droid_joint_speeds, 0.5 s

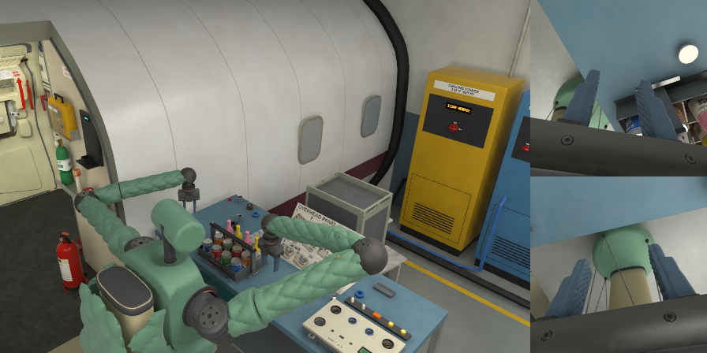R joints 126 38 -111 135 112 -73 88, 500 -63 241, 0 0 -100, 0 -100 0, 60. L joints 89 91 -82 117 93 -96 81, 564 606 182, 0 -1 -100, 82 -57 0, 39. Torso joints 662. Base. Camera -604 -1103 1447, 63 62 -46, 71 -70 3

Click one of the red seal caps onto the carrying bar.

[0.01, 0.00, 0.01, 0.00, 0.01, -0.01, -0.01, 0.45, -0.08, 0.18, -0.07, -0.28, -0.07, 0.13, -0.97, 0.64, -0.006, 0.000, 0.000, 0.000]
